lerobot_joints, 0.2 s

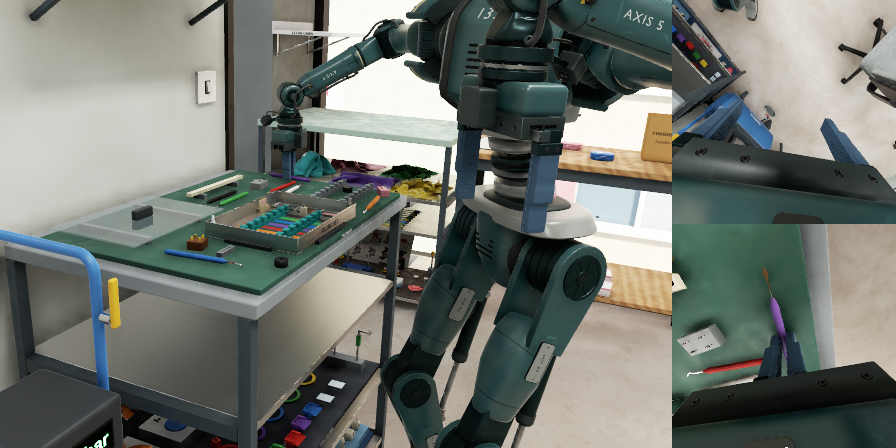R joints 88 100 -117 95 -92 61 41, 276 -575 870, 0 0 -100, -71 -71 0, 9. L joints 19 86 -4 105 90 -105 16, 360 478 1089, 0 0 -100, 0 100 0, 110. Torso joints 458. Base. Camera 725 993 1251, -34 -89 -30, -94 34 4
{"right_j1.pos": 87.7, "right_j2.pos": 99.5, "right_j3.pos": -116.9, "right_j4.pos": 95.1, "right_j5.pos": -92.4, "right_j6.pos": 60.9, "right_j7.pos": 41.2, "right_grip.pos": 8, "left_j1.pos": 18.8, "left_j2.pos": 86.2, "left_j3.pos": -4.1, "left_j4.pos": 105.0, "left_j5.pos": 90.3, "left_j6.pos": -105.2, "left_j7.pos": 15.9, "left_grip.pos": 100, "t1.pos": 457.7, "forward.pos": 0.0, "left.pos": 0.0, "turn_left.pos": 0.0}

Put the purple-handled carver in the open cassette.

{"right_j1.pos": 92.3, "right_j2.pos": 102.6, "right_j3.pos": -114.7, "right_j4.pos": 97.9, "right_j5.pos": -93.8, "right_j6.pos": 67.9, "right_j7.pos": 41.3, "right_grip.pos": 0, "left_j1.pos": 18.6, "left_j2.pos": 86.3, "left_j3.pos": -4.0, "left_j4.pos": 105.1, "left_j5.pos": 90.4, "left_j6.pos": -105.0, "left_j7.pos": 15.9, "left_grip.pos": 100, "t1.pos": 457.9, "forward.pos": -0.1, "left.pos": 0.0, "turn_left.pos": 0.0}
